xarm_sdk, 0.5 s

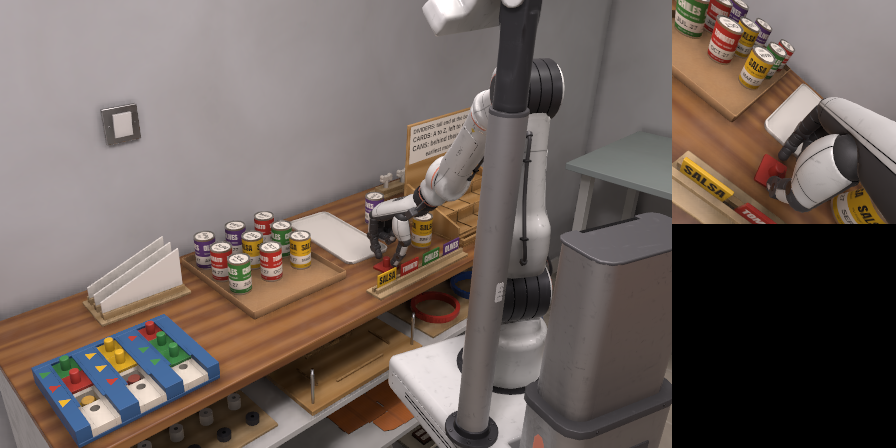R 531 -4 36, 7 2 -100, 92 39 7, 15, tips 22 41 177, 22 92 178, 9 62 105, -14 57 94, -30 56 85. Base. Camera -713 709 820, 82 -38 -44, -42 -91 0
arm.set_servo_cartesian([530.7, -4.2, 36.1, 175.9, 0.3, 113.0])
arm.set_gripper_position(93)
arm.move_thumb(21.6, 40.8, 176.6)
arm.move_index(21.7, 92.3, 178.2)
arm.move_middle(9.1, 61.7, 105.2)
arm.move_ring(-13.9, 57.2, 93.9)
arm.move_little(-30.5, 55.7, 84.6)
base.move(0.0, 0.0, 0.0)

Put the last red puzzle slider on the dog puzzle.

arm.set_servo_cartesian([530.5, -4.1, 33.4, 175.9, 0.4, 113.0])
arm.set_gripper_position(15)
arm.move_thumb(21.4, 48.5, 176.6)
arm.move_index(22.9, 80.8, 178.4)
arm.move_middle(9.0, 61.9, 105.5)
arm.move_ring(-13.7, 57.4, 93.7)
arm.move_little(-29.6, 55.9, 84.4)
base.move(0.0, -0.1, 0.0)
